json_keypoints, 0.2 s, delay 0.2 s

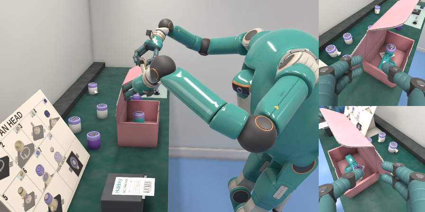R 568 -157 268, 43 67 -60, 86 -52 4, 32, tips 0 -25 145, 12 24 147, -12 24 146. L 558 186 247, 41 -69 -60, -87 -50 -2, 32, tips 0 25 145, 12 -24 147, -12 -24 147. Base. Camera 445 1124 607, 3 -92 -39, -100 -4 2
{"right": {"points": [516.5, -237.3, 340.0, 546.0, -143.4, 266.7, 590.4, -170.2, 268.6], "thumb": [0.0, -24.8, 145.1], "index": [11.5, 24.3, 146.9], "middle": [-11.5, 24.0, 146.4]}, "left": {"points": [508.7, 269.0, 318.5, 535.8, 173.5, 246.2, 580.6, 199.3, 247.4], "thumb": [0.0, 25.1, 145.4], "index": [11.5, -23.8, 146.9], "middle": [-11.5, -23.7, 146.8]}, "base": [0.0, 0.0, 0.000]}

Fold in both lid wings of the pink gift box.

{"right": {"points": [552.0, -235.4, 360.5, 572.1, -174.7, 255.8, 620.1, -187.4, 270.4], "thumb": [0.0, -24.6, 145.1], "index": [11.5, 24.2, 147.0], "middle": [-11.5, 24.2, 146.4]}, "left": {"points": [546.6, 258.4, 354.5, 568.6, 197.5, 250.2, 616.4, 210.9, 265.3], "thumb": [0.0, 25.0, 145.4], "index": [11.5, -23.9, 146.9], "middle": [-11.5, -23.8, 146.7]}, "base": [0.0, 0.1, 0.000]}
